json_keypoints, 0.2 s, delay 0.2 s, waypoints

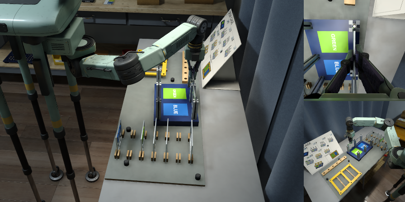R 725 35 971, 1 1 -100, 100 6 1, 2. Base. Camera 636 -1171 1767, -6 78 -62, 100 8 0
{"arm": {"points": [723.3, 33.1, 1090.7, 713.7, 33.9, 970.6, 736.0, 35.4, 970.9]}, "base": [0.0, 0.0, 0.000]}

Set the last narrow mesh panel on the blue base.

{"arm": {"points": [724.7, 35.0, 1072.7, 705.6, 34.5, 952.6, 744.9, 37.0, 952.8]}, "base": [-0.8, -0.7, 0.000]}
